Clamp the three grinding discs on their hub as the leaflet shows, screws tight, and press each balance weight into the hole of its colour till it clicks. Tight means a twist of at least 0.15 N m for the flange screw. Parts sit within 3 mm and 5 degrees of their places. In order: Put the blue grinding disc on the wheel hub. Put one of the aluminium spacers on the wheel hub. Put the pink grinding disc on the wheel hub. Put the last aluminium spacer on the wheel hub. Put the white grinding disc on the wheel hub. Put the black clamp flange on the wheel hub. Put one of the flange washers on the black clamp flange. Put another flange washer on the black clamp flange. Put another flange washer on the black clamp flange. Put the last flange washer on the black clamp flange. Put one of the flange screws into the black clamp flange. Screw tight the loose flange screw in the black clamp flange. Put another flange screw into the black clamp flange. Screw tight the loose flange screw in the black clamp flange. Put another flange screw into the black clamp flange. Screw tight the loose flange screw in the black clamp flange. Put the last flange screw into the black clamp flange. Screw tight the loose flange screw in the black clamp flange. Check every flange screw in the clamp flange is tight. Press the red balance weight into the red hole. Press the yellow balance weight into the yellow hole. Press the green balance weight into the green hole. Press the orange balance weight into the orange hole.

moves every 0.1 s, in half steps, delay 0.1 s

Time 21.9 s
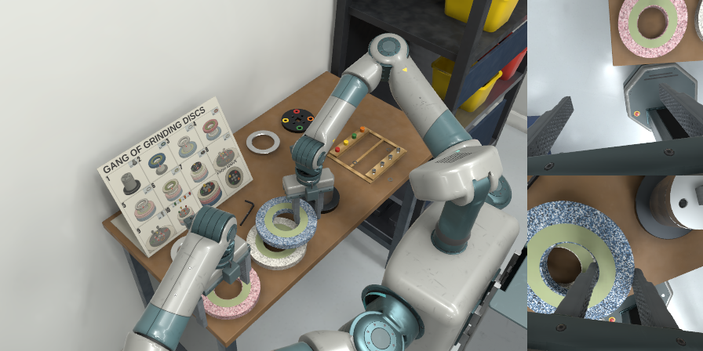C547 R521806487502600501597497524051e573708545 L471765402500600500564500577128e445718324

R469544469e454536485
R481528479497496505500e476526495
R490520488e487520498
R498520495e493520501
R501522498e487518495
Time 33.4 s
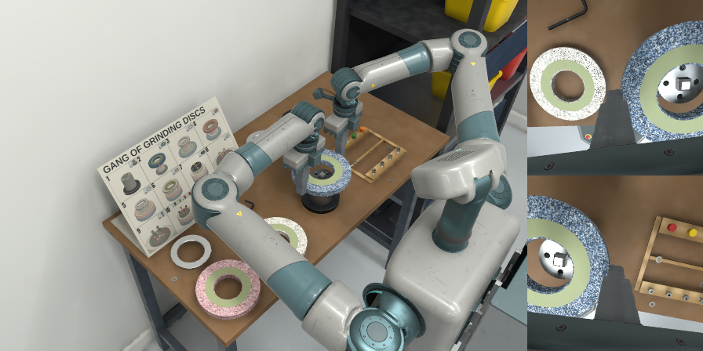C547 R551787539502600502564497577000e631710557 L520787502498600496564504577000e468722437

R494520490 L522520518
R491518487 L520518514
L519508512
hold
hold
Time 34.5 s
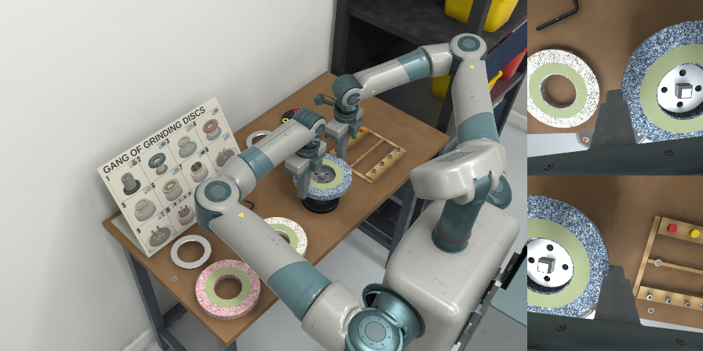C547 R552795540502600502564497576000e632714558 L521795504498600497564504577000e469727439

R487548482 L517546511e504528506
R488556483e488522505 L517554511
R488556485 L517556511
R486552484 L517554511
R486548484 L517548511
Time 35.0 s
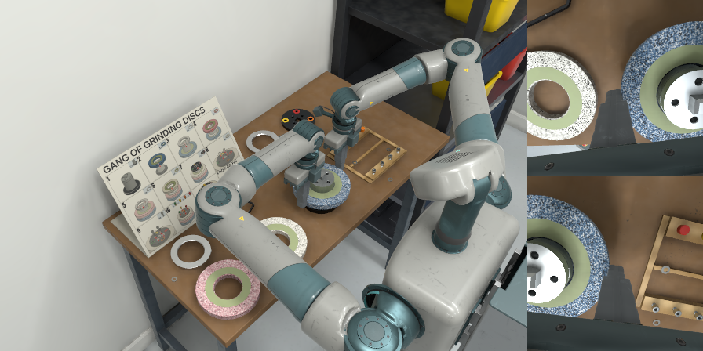C547 R552806540502600502564497576000e631718559 L521806504498600497564504577000e469732439

R488536483 L517536511
R486522484 L517522511
R486508484
R486500484
hold
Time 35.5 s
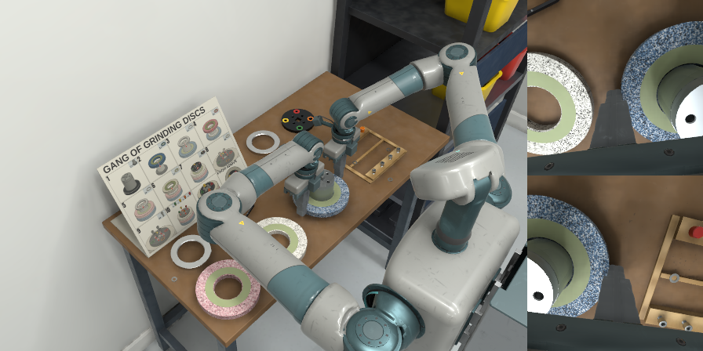C547 R552814540502600502564497576000e629722559 L521814504498600497564503577000e469738439

hold
R496500494496500504500 L509500500
R505496503 L500498491
R511484510 L493486483
R515468514 L488470478
R514456512 L488458480
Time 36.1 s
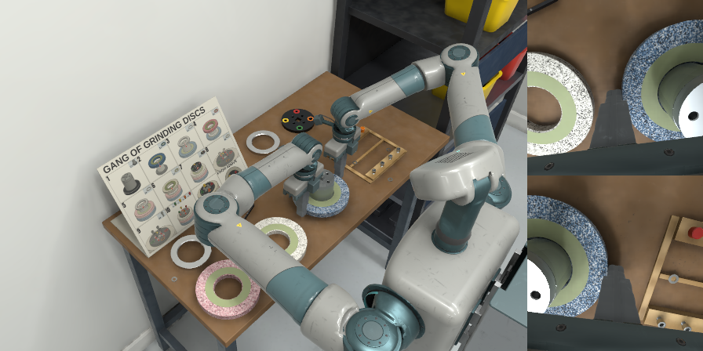C547 R553814541501600501564499577000e632723559 L520813503499600499564501576000e467738438

R511456505 L493456487
R504470502 L495470493
hold
hold
hold
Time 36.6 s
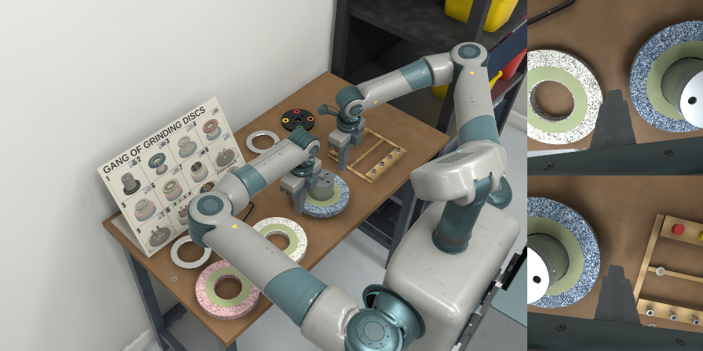C547 R555807543500600500564500576000e636721559 L519807500500600500564500576000e465734435

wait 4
R500496496
hold
hold
hold
R499474497500502500540e501484498 L492486485
R498446499500506500540 L483474471
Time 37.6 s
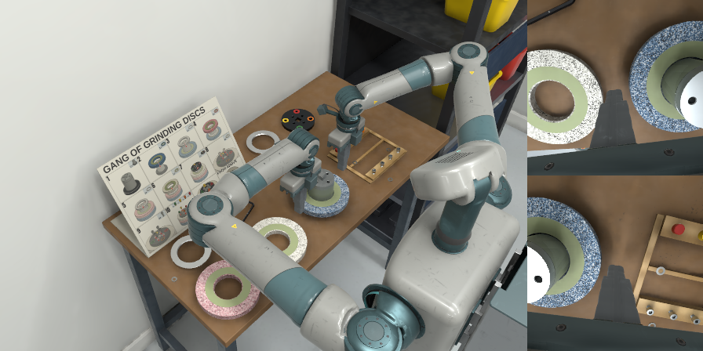C547 R554806543500600500564500576000e636721559 L519807500500600500565500576000e465734435

R497410501500510500540 L468454452
R492392503500512500540 L458442436
R469402520500512500540e476458495 L451432428
R444430539500510500540e445464499 L450432426
R417462557501510498539e418472503 L452434431
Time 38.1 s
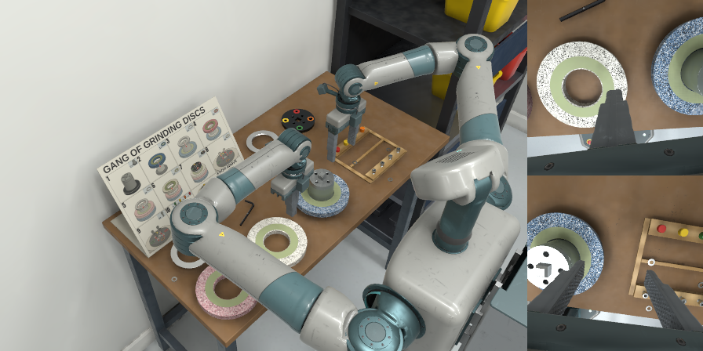C547 R550787546500600500570500571119e634712557 L510794487500600501565499576000e455727422

R401484567501512498500e399484505 L457442438
R392496571500514500500e391490503 L468454452
R391500573502514501500 L478466464
R391506573502514501500 L489480477
R391516573504512502500
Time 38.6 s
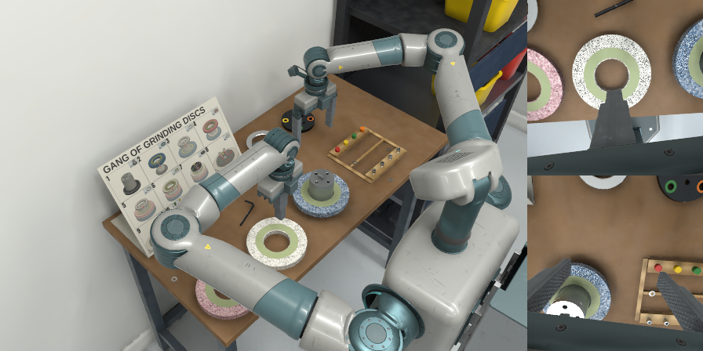C547 R527785562501600499577500564128e611709557 L503785478500600500565500576000e450721412

R394530572504512502500
R398544569504514502500e378534485
R402558565502514501500e378544479
R408568561504514502500
R416576556504512502500
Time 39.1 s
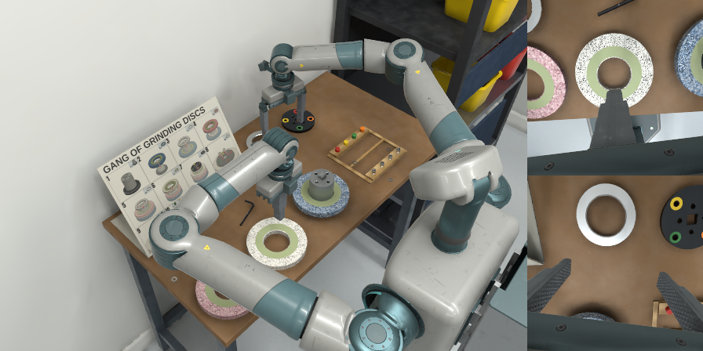C547 R504795576501600499583500556128e586717553 L503785477500600500564500576000e450721412

R426576550504512502500
R443564538
R460546527504506502500
R478526516
hold
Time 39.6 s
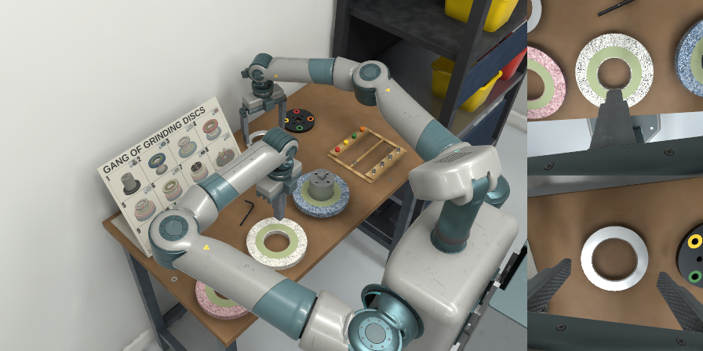C547 R492807584500600499586500551128e570727548 L503785477500600500564500576000e450721412

hold
hold
hold
hold
R502510496
R502526496
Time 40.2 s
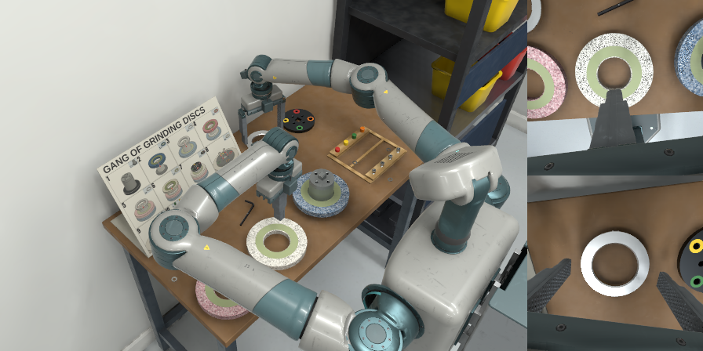C547 R492808585500600500586500551128e568729547 L503785477500600500565500576000e450721412

R502538496
R501542498
R502536496
R502530496
R502516496
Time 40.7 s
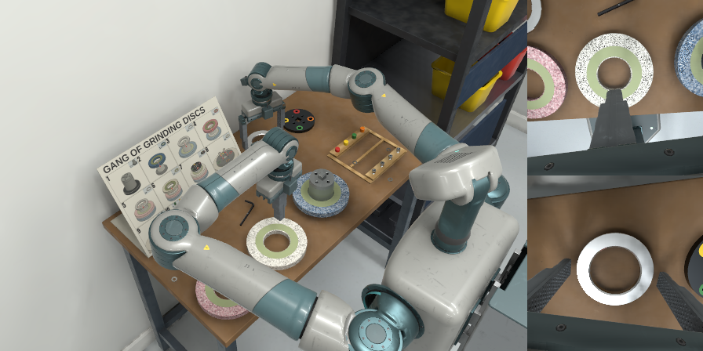C547 R492817585500600500586500551128e568734547 L503785477500600500564500576000e450721412

hold
hold
R502498496500500500460
R502498496500500500460
R502496496500500500460
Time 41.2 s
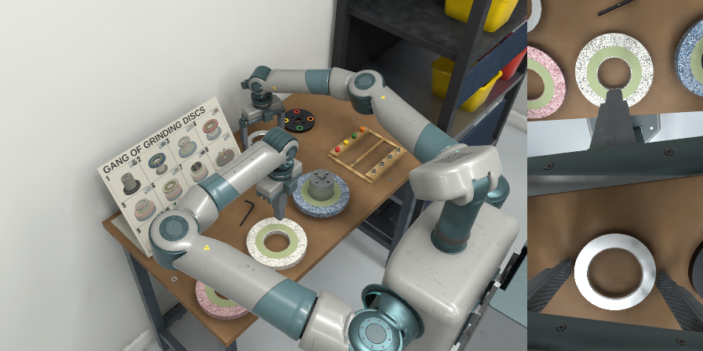C547 R492818585500600500586500551115e568734547 L503785477500600500565500576000e450721412

R502496496500500500490
R502496496500500500490
R502496496500500500490
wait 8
R505472494
R509446487
R522420466
R537406440e559428521
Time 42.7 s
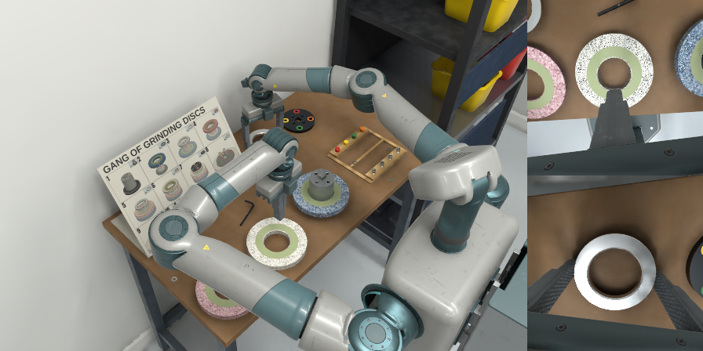C547 R493814584500600500586500551115e571730549 L503785477500600500565500576000e450721412

R552402423e576420523
R559402415
R561410410
R564422405
R568438397
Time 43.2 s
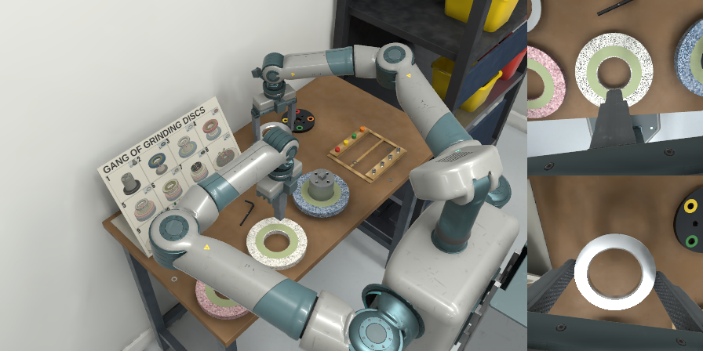C547 R503796570499600501586500551115e586715553 L504785477500600500565500576000e450721412

R570450392e567460505
R575466388e563466503
R577480384e559476503
R577490382e553482502
R577496384e547486501
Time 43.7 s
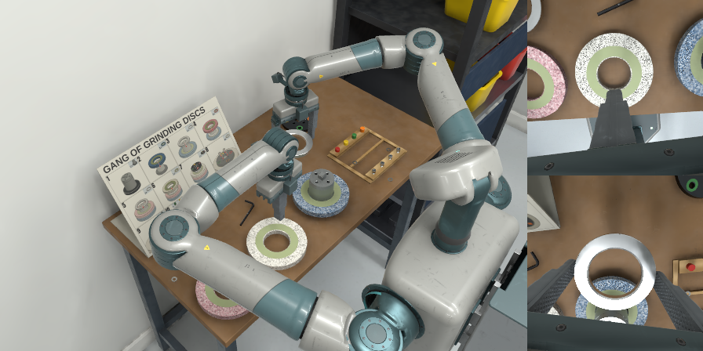C547 R520786545499600501586500551115e605706555 L503785477500600500565500576000e450721412

R574496389e538488499
R568498396e531490500
R554504415e518494500
R540512439
R523524464
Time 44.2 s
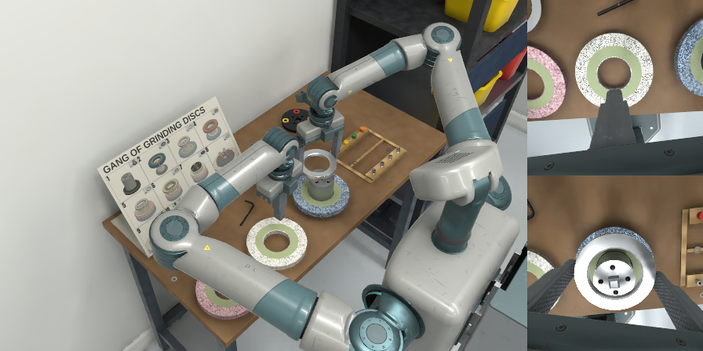C547 R534786526499600501586500551115e612703555 L503785477500600500565500576000e450721412

R509530482
R504524493
hold
hold
hold
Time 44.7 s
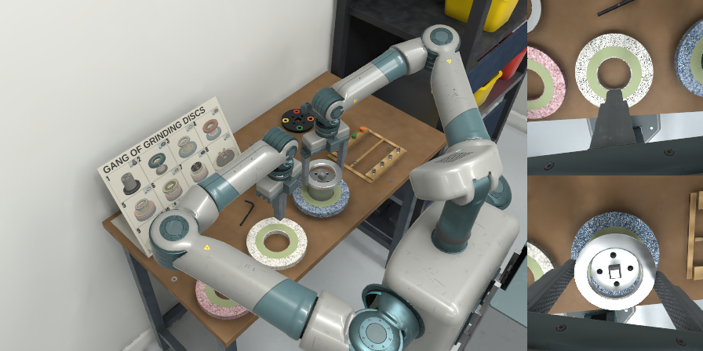C547 R537792522500600500586500551115e612705556 L503785478500600500564500576000e450721412

R500496496
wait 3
R499498497
hold
hold
R499504497
R498512499
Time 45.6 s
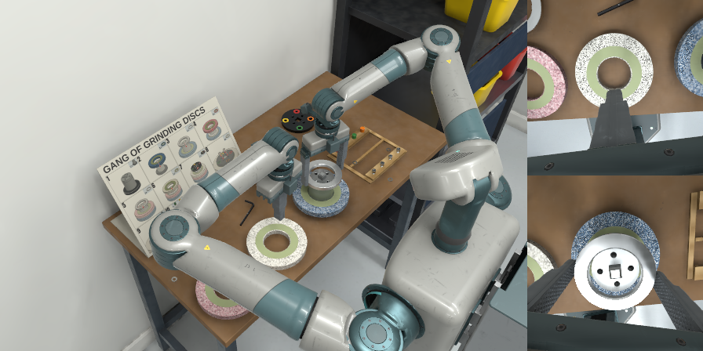C547 R536792521500600500586500551115e612706556 L503785477500600500565500576000e450721412

R498522499
R501528498
R501540498
R502552496e484528505
R501560498e484528505
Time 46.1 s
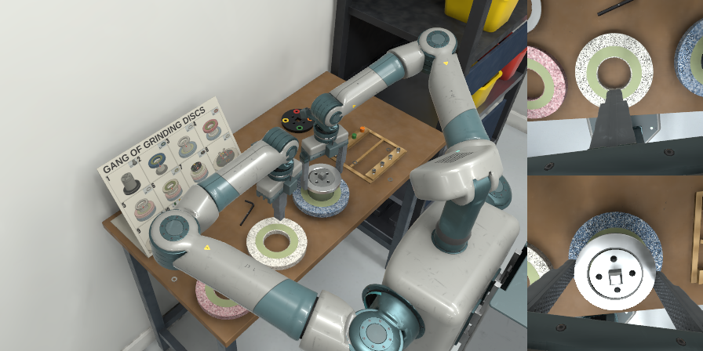C547 R536797522500600500586500551115e611709557 L503785477500600500565500576000e450721412

R499560497e484530505
R499546497e487526504
R499532497e491518504
R499516497
hold
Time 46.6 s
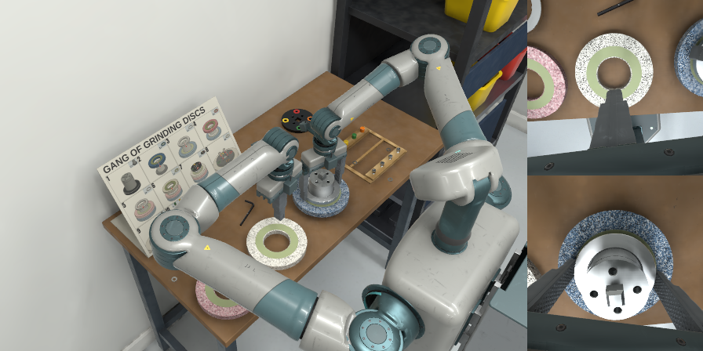C547 R536809522500600500586500551115e608714558 L503785477500600500565500576000e450721412

hold
hold
R499498497
hold
hold
hold
hold
R499496497
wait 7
R499498497500500500513
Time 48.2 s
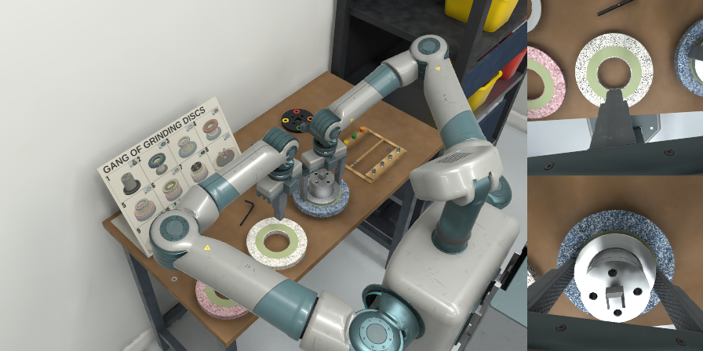C547 R536809522500600500586500551115e608714558 L503785477500600500565500576000e450721412

hold
hold
hold
R502492496
R502478496
R501464498
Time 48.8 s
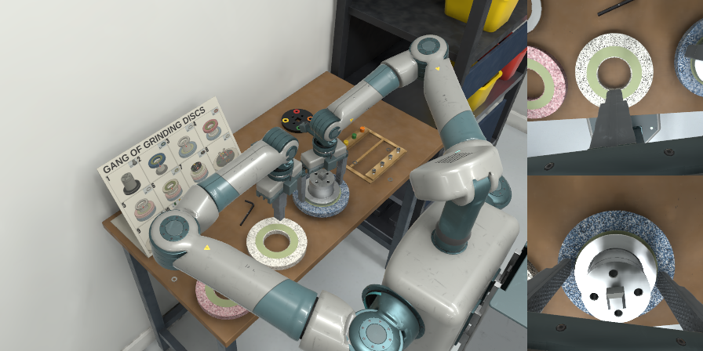C547 R536809522500600500586500551128e608714558 L503785477500600500564500576000e450721412

R501460498
R501466498
R499478497
R499490497
hold
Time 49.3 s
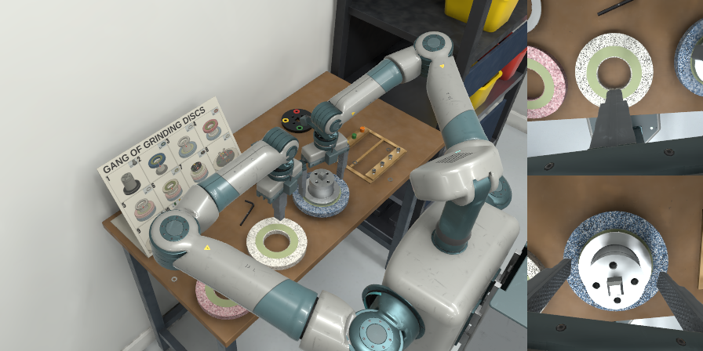C547 R536803522500600500586500551128e610711557 L503785477500600500565500576000e450721412

hold
R501472498500498500460 L486506479500496500500
R499444497500492500460 L470514458500492500500
R496408500502486501460e511454488 L450524430500488500500
R494384499500482500460e513444484 L435530411500486500500
